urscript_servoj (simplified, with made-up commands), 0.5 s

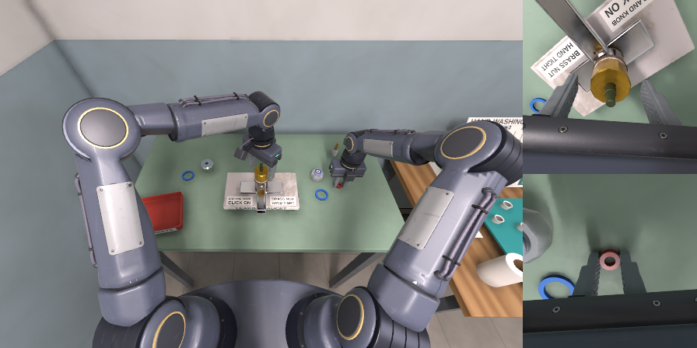R joints 20 46 13 86 -38 52 14, 527 -303 13, 0 0 -100, 0 -100 0, 23. L joints -8 48 37 83 -44 76 -166, 482 -2 160, 0 0 -100, 67 74 0, 72. Torso joints 506. Base. Head 0 52. Camera 49 -1 693, 61 0 -79, 0 -100 0
right: servoj([0.3464, 0.7951, 0.2248, 1.5004, -0.6611, 0.9041, 0.2375])
right: rq_move(202)
left: servoj([-0.1322, 0.8345, 0.6383, 1.4453, -0.7678, 1.3207, -2.9038])
left: rq_move(87)
set_torso([0.506])
set_base([0.000, 0.000, 0.0000])
set_head([-0.0015, 0.9075])

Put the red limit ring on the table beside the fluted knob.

right: servoj([0.3459, 0.7968, 0.2241, 1.5015, -0.6618, 0.9013, 0.2395])
right: rq_move(213)
left: servoj([-0.1212, 0.8576, 0.6226, 1.4757, -0.7885, 1.2692, -2.8887])
set_head([-0.0031, 0.9063])
